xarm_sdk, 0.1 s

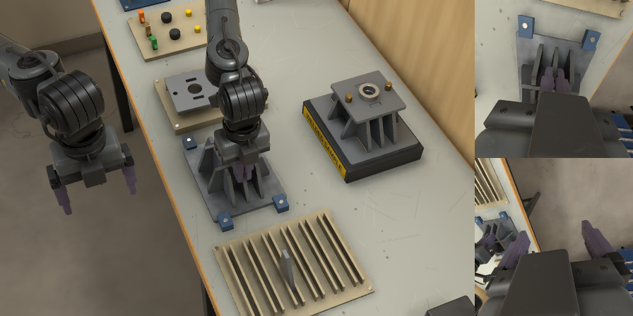R 356 -102 246, 0 0 -100, 0 -100 0, 94. L 273 177 67, 0 1 -100, 0 -100 -1, 7. Base. Camera 990 -113 1070, -59 23 -78, 37 93 -1
right.set_servo_cartesian([355.6, -102.3, 246.1, -180.0, 0.0, 0.0])
right.set_gripper_position(850)
left.set_servo_cartesian([272.7, 176.6, 66.5, -179.7, -0.3, -0.1])
left.set_gripper_position(66)
base.move(0.0, 0.0, 0.0)

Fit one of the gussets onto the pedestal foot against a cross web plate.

right.set_servo_cartesian([355.5, -102.3, 246.1, -180.0, 0.0, 0.0])
left.set_servo_cartesian([271.9, 176.8, 65.6, -179.6, -0.1, -0.1])
left.set_gripper_position(165)
